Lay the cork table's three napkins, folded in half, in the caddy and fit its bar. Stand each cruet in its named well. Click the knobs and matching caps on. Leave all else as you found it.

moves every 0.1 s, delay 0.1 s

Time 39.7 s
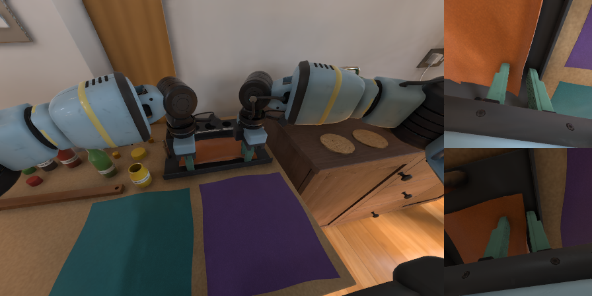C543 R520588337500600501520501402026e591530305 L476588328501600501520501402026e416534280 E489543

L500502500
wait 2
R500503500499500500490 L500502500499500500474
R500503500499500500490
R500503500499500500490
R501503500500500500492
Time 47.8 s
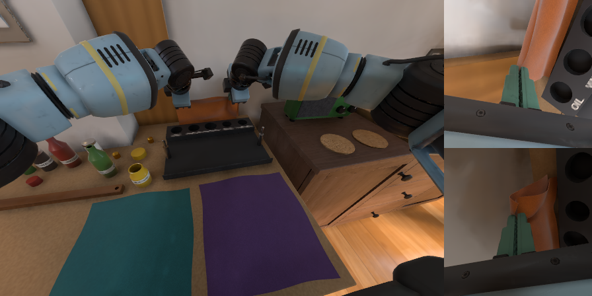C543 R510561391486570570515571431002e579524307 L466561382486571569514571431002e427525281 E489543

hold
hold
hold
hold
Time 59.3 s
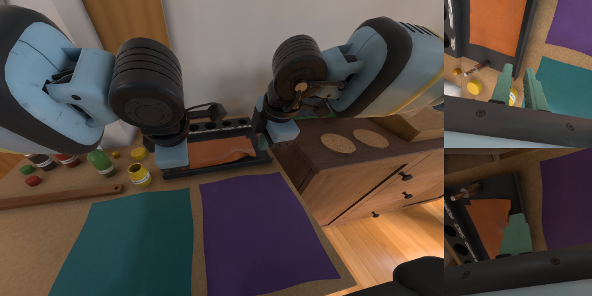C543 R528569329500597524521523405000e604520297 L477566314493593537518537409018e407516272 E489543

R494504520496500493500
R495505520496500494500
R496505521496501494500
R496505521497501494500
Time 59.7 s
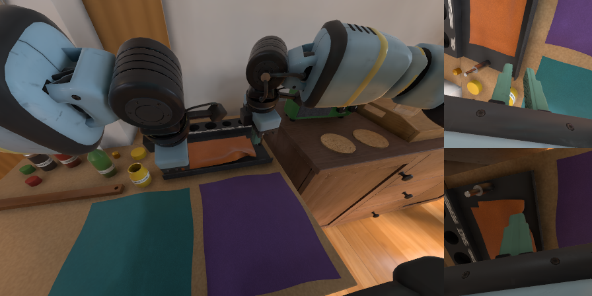C543 R526571338510598517522514403000e594520302 L477566314493593537518537409018e407516272 E489543

R496505520497501495500
R497505520497501495500e479499505
R498506521497501495500
R498506521497501496500
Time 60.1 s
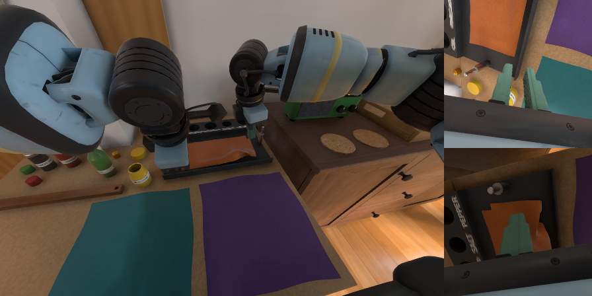C543 R524573347518598511521507403000e584520305 L477566314493593537518537409018e407516272 E489543

R499507520497501496500
R500508520497501496500
R501510519498500497500
R504514515499500498500
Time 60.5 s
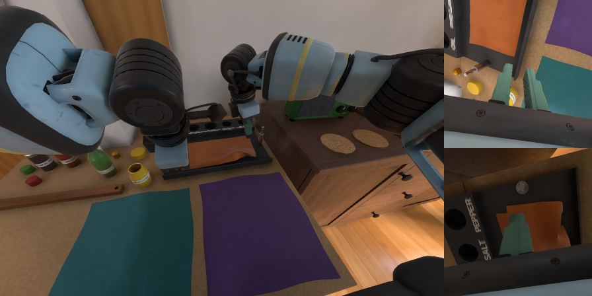C543 R524577355524597506520501402000e574523307 L477566314493593537518537409018e407516272 E489543

R507516510
R508516506
R509514504
R507509503
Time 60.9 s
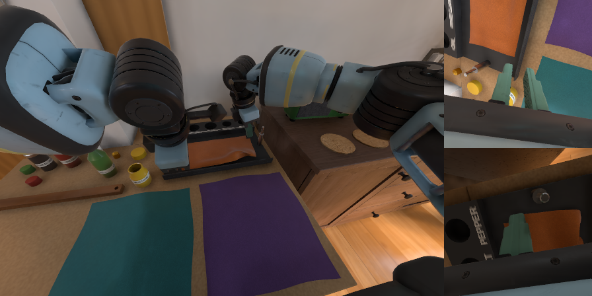C543 R527583359525597505520500402000e572526308 L477566314493593537518537409018e407516272 E489543

R505506502
hold
hold
hold
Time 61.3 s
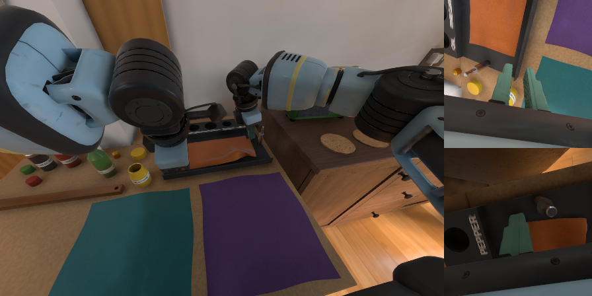C543 R529586360525597506520500402000e574528308 L477566314493593537518537409018e407516272 E489543

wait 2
R500501500
hold
R501502500
R501502500
hold
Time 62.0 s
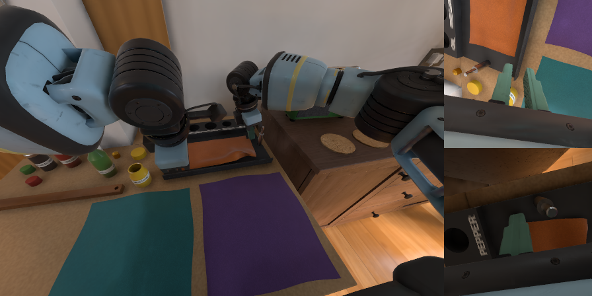C543 R529586360525597506520500402000e574528308 L477566314493593537518537409018e407516272 E489543

R500501500
R500502500
hold
R501502500
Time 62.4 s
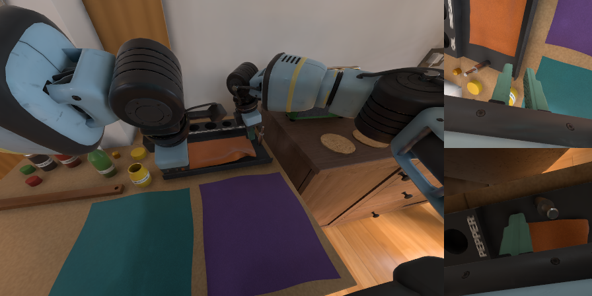C543 R529587360525597506520500402000e574528308 L477566314493593537518537409018e407516272 E489543

hold
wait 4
R500501500
R500501501
R499502503
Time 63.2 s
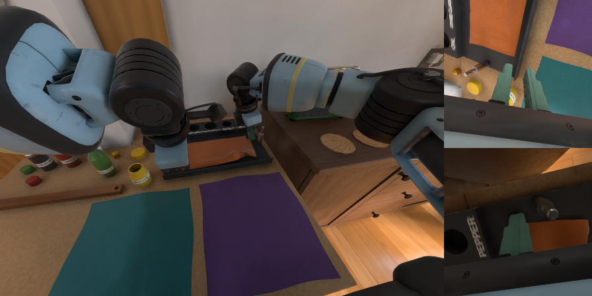C543 R529587360525597506520500402000e574528308 L477566314493593537518537409018e407516272 E489543

R498502504
R498501505
R498502506
R498502506
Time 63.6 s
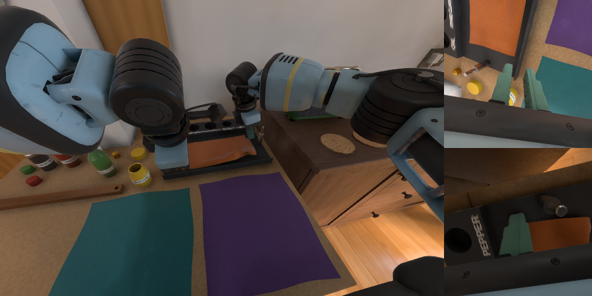C543 R528587362525597505520500402000e573529308 L477566314493593537518537409018e407516272 E489543

R498501505
R498502505
R498502505
R498501504
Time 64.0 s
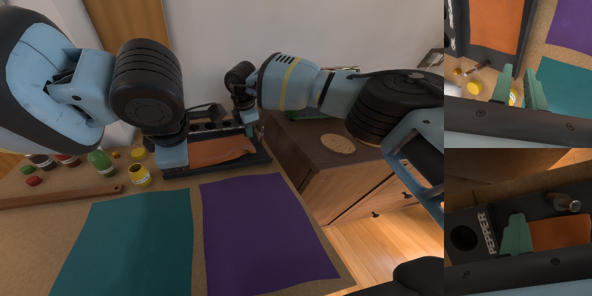C543 R527587364525597505520500402000e570529309 L477566314493593537518537409018e407516272 E489543

R499502503
hold
R500502501
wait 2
R499495500
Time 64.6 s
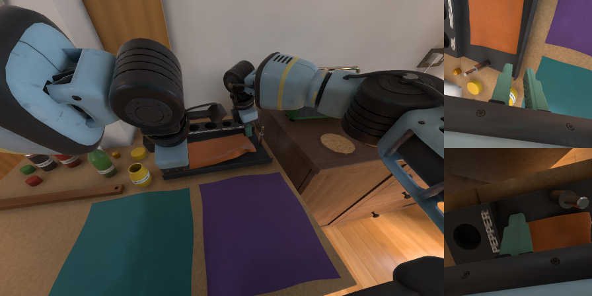C543 R527587365525597505520500402000e569530309 L477566314493593537518537409018e407516272 E489543

R497488500
R495479499
R495473496501500502500
R495471493502499505500
